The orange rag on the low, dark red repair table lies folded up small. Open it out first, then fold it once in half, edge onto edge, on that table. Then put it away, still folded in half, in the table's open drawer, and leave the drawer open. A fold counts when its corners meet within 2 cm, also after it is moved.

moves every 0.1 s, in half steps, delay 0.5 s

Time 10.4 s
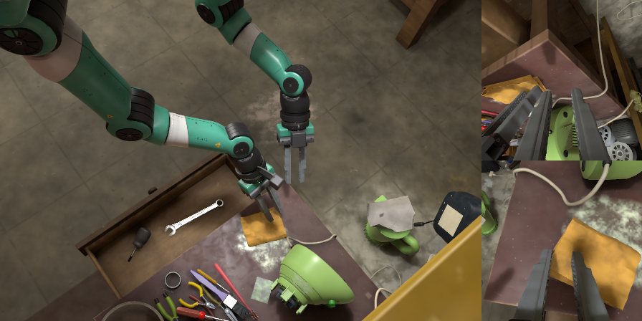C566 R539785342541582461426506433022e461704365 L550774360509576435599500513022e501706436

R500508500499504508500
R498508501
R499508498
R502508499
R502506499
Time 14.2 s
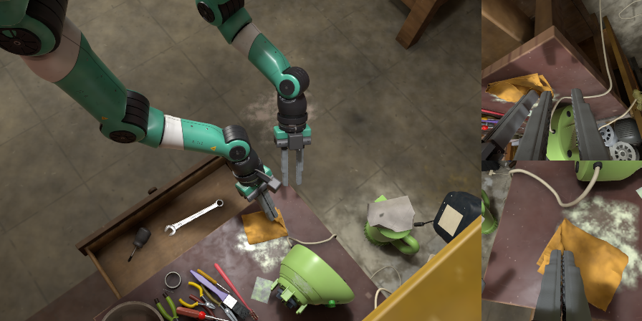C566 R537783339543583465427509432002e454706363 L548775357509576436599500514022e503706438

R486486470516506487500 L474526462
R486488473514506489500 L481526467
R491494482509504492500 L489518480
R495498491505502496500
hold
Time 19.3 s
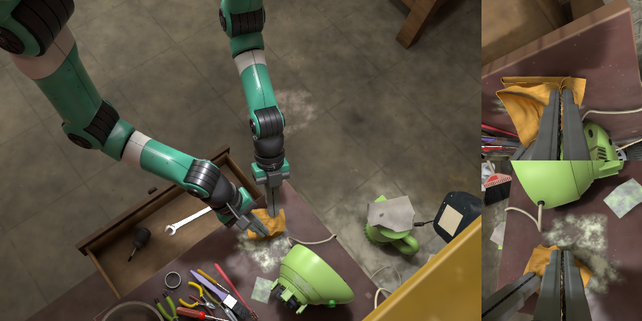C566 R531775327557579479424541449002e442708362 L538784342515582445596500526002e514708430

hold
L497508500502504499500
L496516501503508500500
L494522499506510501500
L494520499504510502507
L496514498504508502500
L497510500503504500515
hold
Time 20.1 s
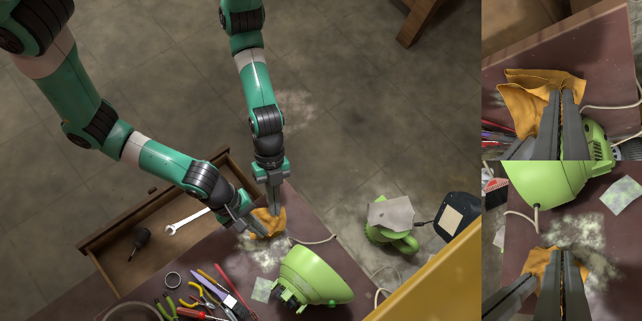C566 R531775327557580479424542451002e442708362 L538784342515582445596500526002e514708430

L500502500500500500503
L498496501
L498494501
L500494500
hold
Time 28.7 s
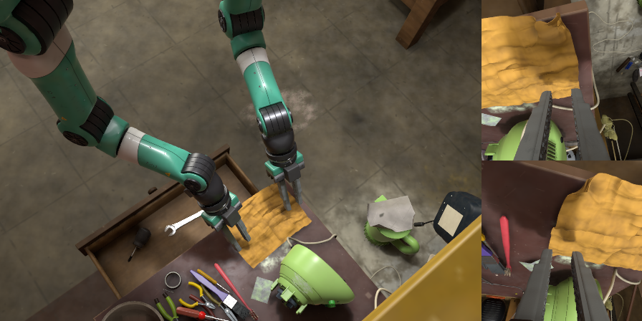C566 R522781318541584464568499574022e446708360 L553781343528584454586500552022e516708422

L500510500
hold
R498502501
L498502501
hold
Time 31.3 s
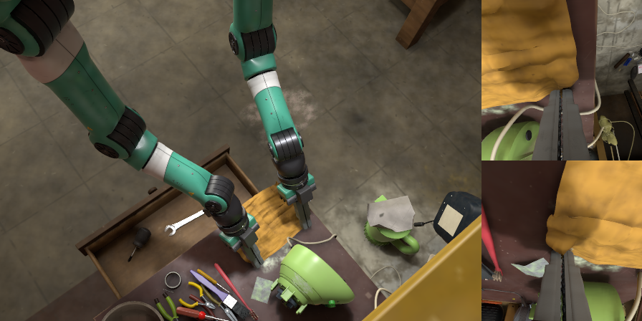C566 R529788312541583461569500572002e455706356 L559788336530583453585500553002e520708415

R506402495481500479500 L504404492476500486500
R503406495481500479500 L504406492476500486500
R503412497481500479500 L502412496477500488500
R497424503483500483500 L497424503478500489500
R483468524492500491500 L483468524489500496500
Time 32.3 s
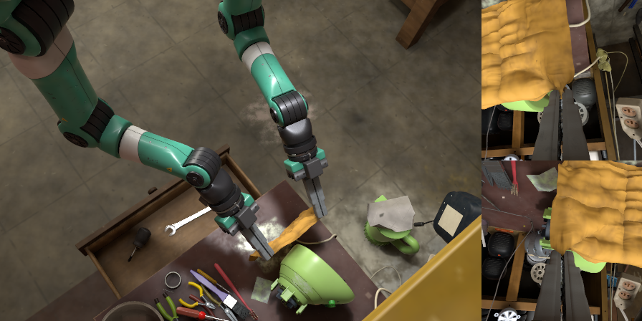C566 R530753310557563448567500574002e438708364 L560753333536563432588500547002e513708431

R460560550511500514500 L463560550516500507500
R464556547510500512500 L464556547515502509500
R474538531 L475538530
R488518514505500503500 L488518514505500503500
hold
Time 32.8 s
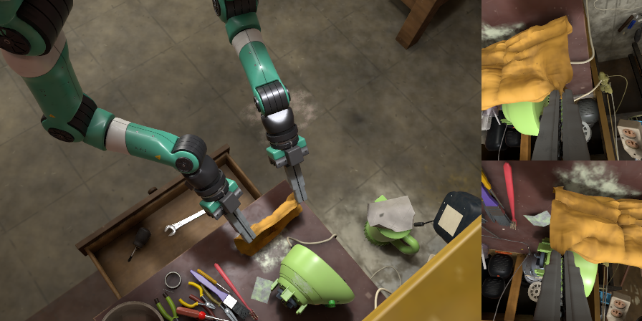C566 R520765323552571453567500574002e431708365 L550765346533571438588500547002e510707440

hold
hold
R511510488503504503500 L510510487503500500500
R521520475504508505500 L522522472505500503500
R529528466506512508500 L531530462509498505500
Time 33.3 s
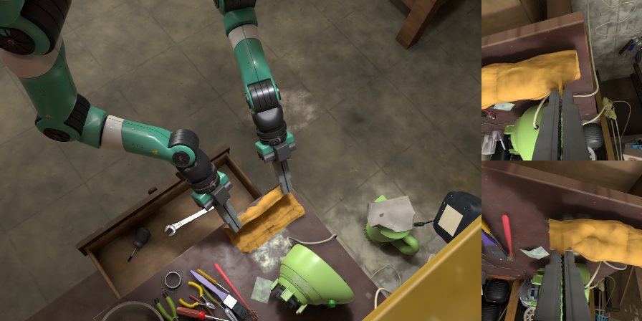C566 R515773329548577457567500574002e429708365 L545773353530577444588500547002e510706443

R528530467506512508500 L531532462509498505500
R523534471508508509500 L525534470509500505500
R520536477508504507500 L522536472509500505500
R517534479508500507500 L520534477508500504500
R513532484507500505500 L515532480508500504500
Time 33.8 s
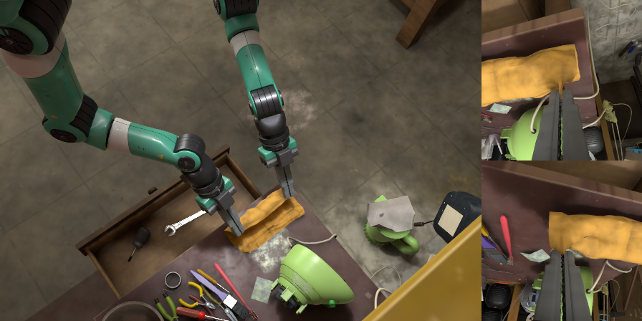C566 R518776326544579457570500571002e435708364 L549776348529579446588500547002e511707436

R508528488504500505500 L510528490505500503500
R505524493503500503500 L505524493
R503516497 L503516497501500502500
hold
hold
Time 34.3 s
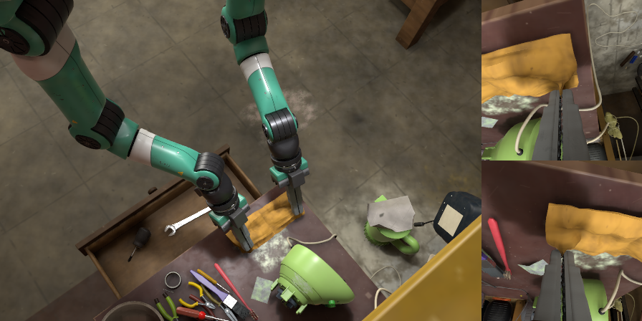C566 R523784320538583460573500569002e446708361 L554784342527583452588499547002e516708424

hold
R500498500500500500524 L500498500500500500524
hold
R500498500499500498500 L500498500499500498500
R500496500 L500496500
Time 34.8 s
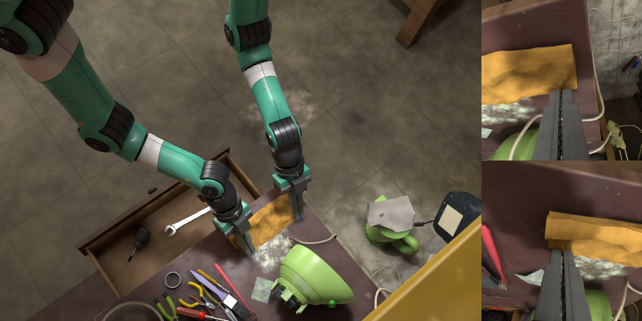C566 R524787319537584461573500569002e450707360 L554787341525584453588500547002e517708421

R497482505500500500500 L495482504500500500500
R492468509501498502500 L492468509
R483460521500492500500 L483460521500506500500
R477464529497486497500 L477462529496510498500
R479476525 L482476525496510498500
R490488513497494497500 L490490513
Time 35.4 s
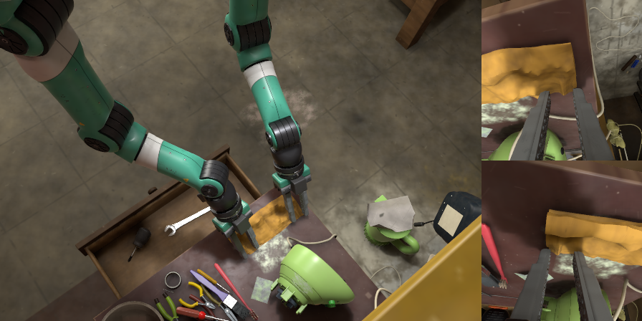C566 R524787319537584461573500569026e449707360 L554787341526584452588500547026e517708422

hold
hold
hold
hold
hold
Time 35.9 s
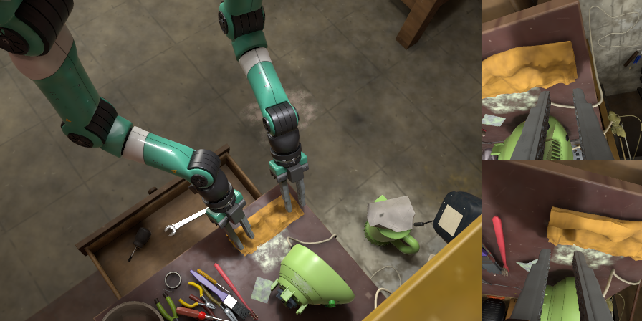C566 R520779324540583463568500573026e440708363 L551779346524583450590500543026e513708430

R500526484503500503500 L513522494503500500500
R500546472505500506500 L525542490505500503500
R500548472 L527544489
R502530486 L515530493
R497520500 L501522502
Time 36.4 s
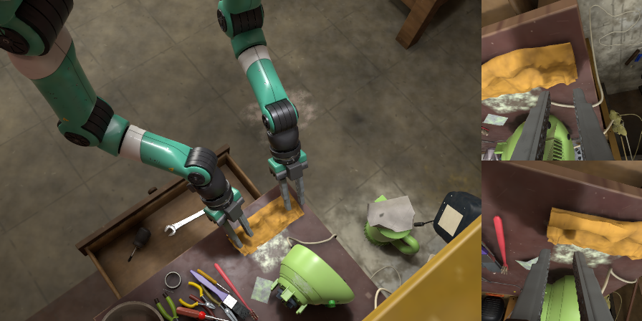C566 R520779324541583462568500574026e439708363 L551779346524583450590500543026e513708430

R497516503 L498518504
R502510499
hold
hold
hold
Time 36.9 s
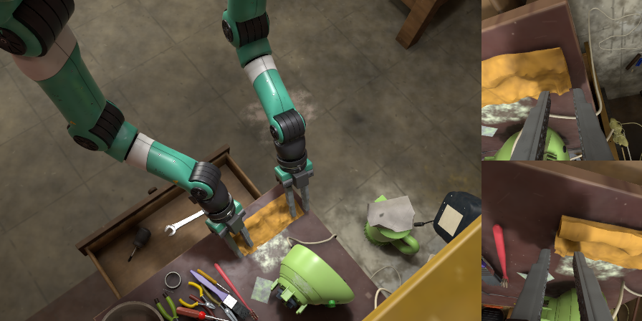C566 R520787320539585464568500574026e445708361 L555786344522585452590500543026e516708424

R500504503500500500496 L498502501502500499494
R501504502500500500492 L497502500500500497490
L497504500499500498490
R501504502499500498488 L497504500497500500490
hold
R501504504497500500483 L496504501499500498490
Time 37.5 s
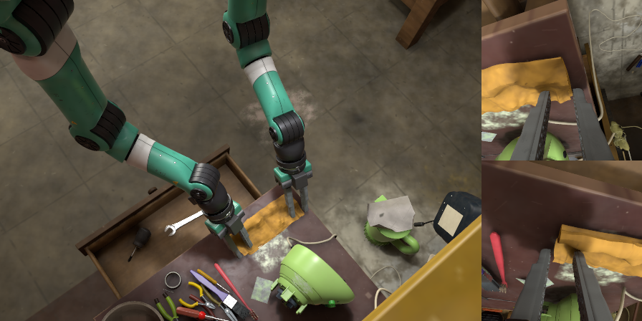C566 R520788320539585464568500574025e445708361 L555788344523585452590500543026e516708423

hold
R500504503497500500495 L496504501499500498495
L497504500500500500495
L496504501500500500500
R498506501500500500500 L497504500500500500500
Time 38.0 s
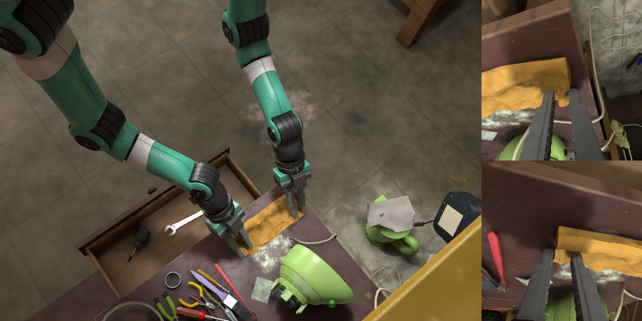C566 R521788320541584464568499574008e445708361 L554788344523584450590500543011e516708424

L497504503499500498500
R497504503500500500500
hold
hold
hold
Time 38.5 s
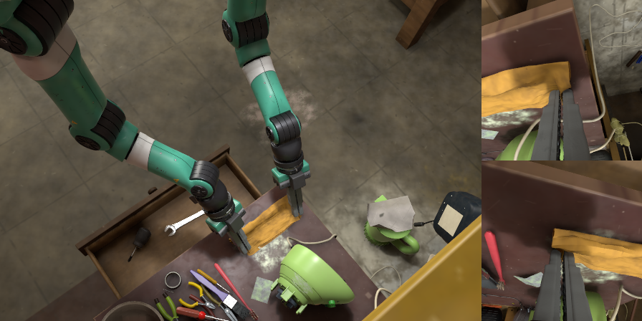C566 R521788321541583462568500574002e445708361 L554788343524583449590500543003e516708424

R497498503 L500496503
R497488503 L498488504
R497480503 L497478503
R496474501 L493474501
R488472502 L487472500
R483470501 L483472501
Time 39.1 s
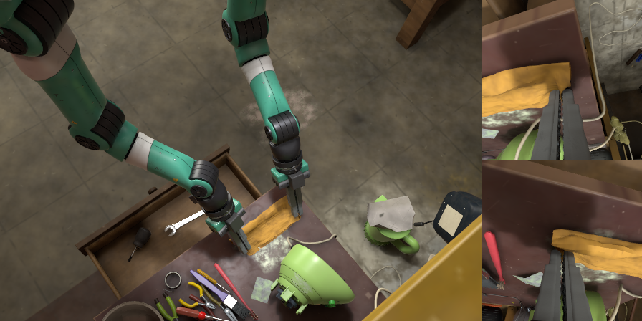C566 R521788321542583462568500574002e445708361 L554788344525582449590500543003e516708424

R484480503 L486480501
R493490501 L493490501
hold
hold
L500500500
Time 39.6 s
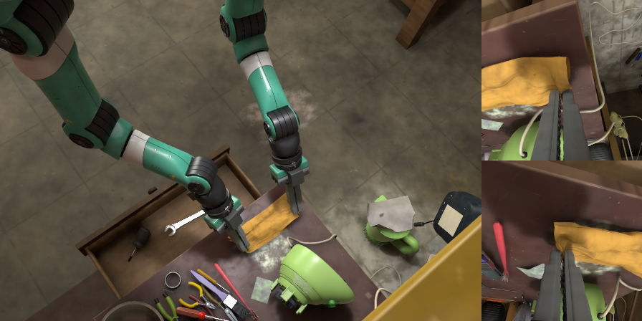C566 R519782321541583462568500574002e440708363 L552782344525582449590500543003e514708428

L498500501
R478502510 L477502513
R447504527500498500500 L446504528500502500500
R420508541500496500500 L417508544
R411508546 L406508550501504502500
R413508545500496500500 L409508550
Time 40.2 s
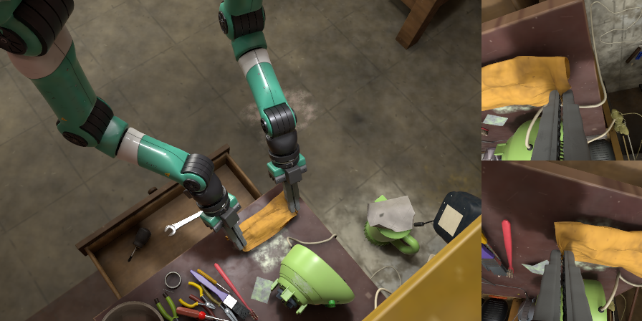C566 R518781321541583462568500574002e439708363 L551781344525582449590500543003e514708429

R416508542500496500500 L412508547501504502500
R421520535501496502500 L419520540501504502500
R430534525503496503500 L429534526503504503500
R447554507504498505500 L446554510507502505500
R461570496506500508500 L459570497509500505500
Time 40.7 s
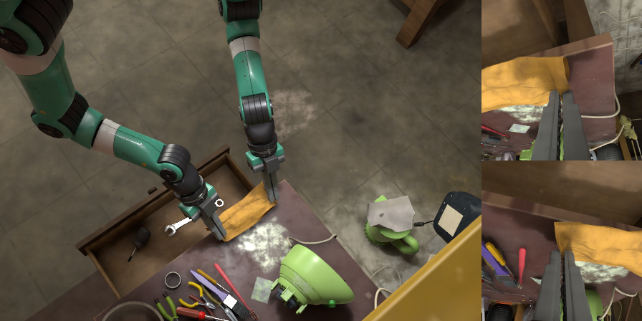C566 R503782329542583463566500575002e423707368 L534782353523583449591500541003e514707440

R479578483508500509500 L477578485511500507500
R497576477508500509500 L494576477512500506500
R513568472508500509500 L509568470511500507500
R520560471506500508500 L516560469509502505500
R521546475505500506500 L517548473
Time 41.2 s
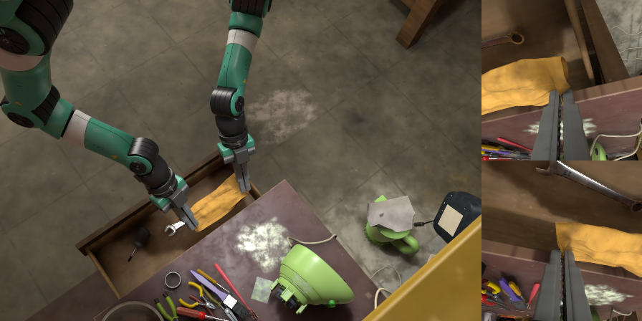C566 R488791334541585466564500577002e415705371 L519791358521585451592500540003e519707439

R516534482 L513536482
R511526488 L509526485
R511522491 L506522488
R508516494 L505516491
hold
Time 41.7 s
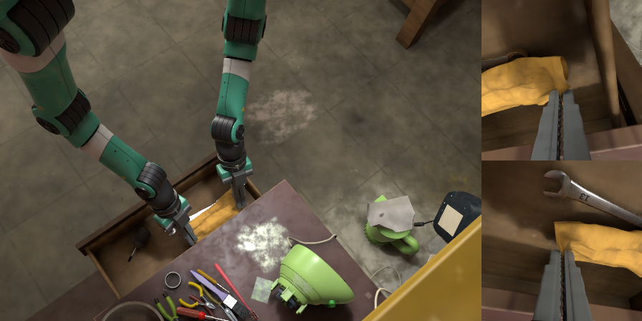C566 R490807328535589470564500577002e430708367 L520806352517589457592501539003e515708421

hold
L498500501
hold
R500500500500500500520 L500500500502500499519
L500500500
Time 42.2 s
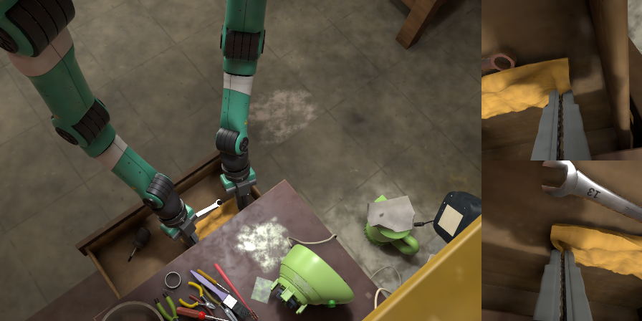C566 R492811326535589471564500577002e437708364 L522811349517589458592501539003e514707413

R500500500499500498500 L500498500499500498500
R500498500
R500498500497500500500 L500498500
R497486503 L498486501
R495470507501500502500 L495470507501498502500
R491454515 L488454514
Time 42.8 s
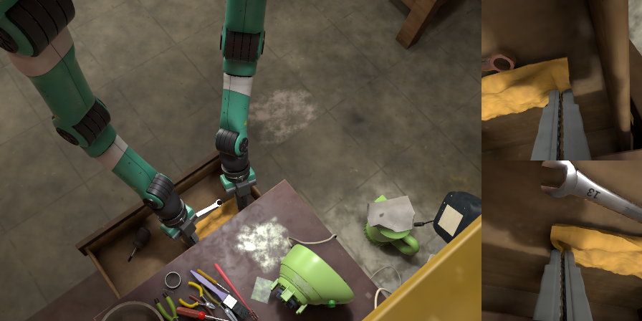C566 R492811326535589471564500576011e437708364 L522811350518589458592500539014e514707413

R488446523500498497514 L481446521499500498514
R481440531496496495500 L474440526495500497500
R474436538494494492524 L469436532492500496528
R469434545494494492500 L464432539491500495500
R471434547492494491500 L464432539491500495500
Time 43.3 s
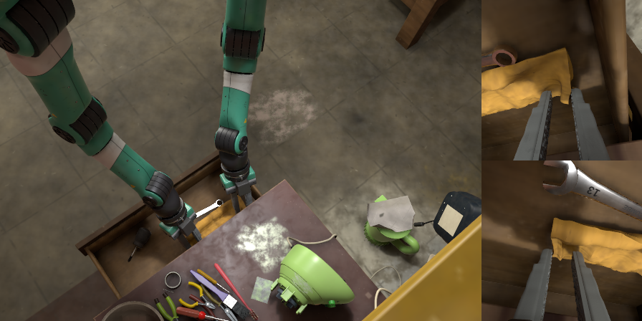C566 R491808327535589470564500576022e432708367 L521807350518589458592500539022e515708420

R478448533 L471448528492500496500
R488472517496498495500
R498492504 L497492503497500500500
hold
L500500500
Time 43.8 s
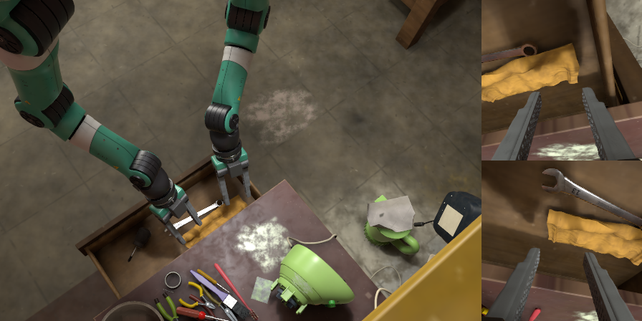C566 R486793335539587469562500579050e413704372 L515793357520587454592500539050e520707436

hold
hold
R480498485500496500505 L510500510500502500506
R459498471498494501510 L522498521500502500510
R443496461497494503500 L530496527500502500500
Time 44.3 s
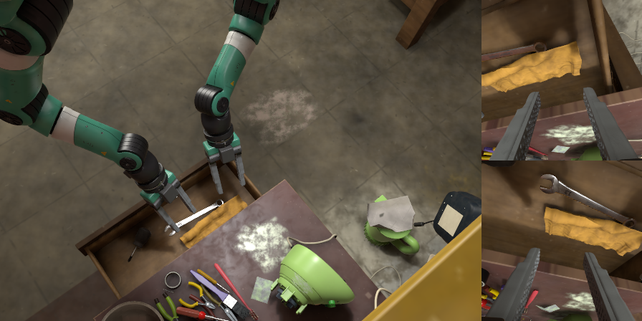C566 R484788338542585468561500579050e409703371 L512788360521585452592500539050e522707439

R443496458494494502514 L531496529500502500514
R444494455494494502500 L531496526
R444494455494494502505 L531496529499504498506
R444494455493494503500 L531496526
R441494452491494502500 L533496528500504500500
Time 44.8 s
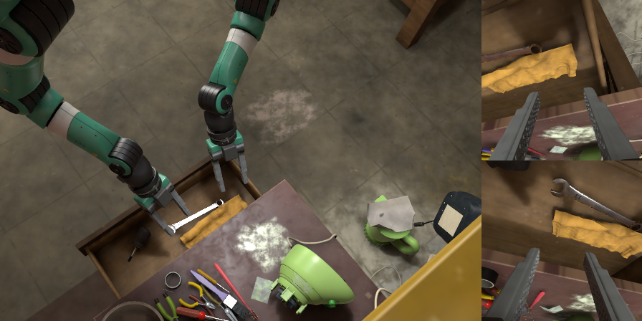C566 R478788335542585469559501581060e410701381 L515788363520585451592500538060e523706442

R452494462491494502500 L525496521500502500500
R470496478
hold
L500500500
hold
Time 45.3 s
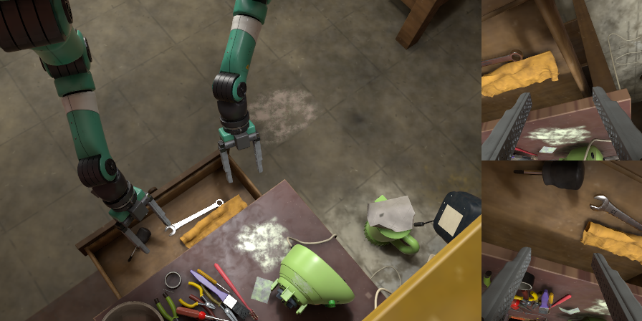C566 R466787325543584467555505583070e432701396 L522787369519585451593500536071e521704451

hold
hold
hold
hold
hold
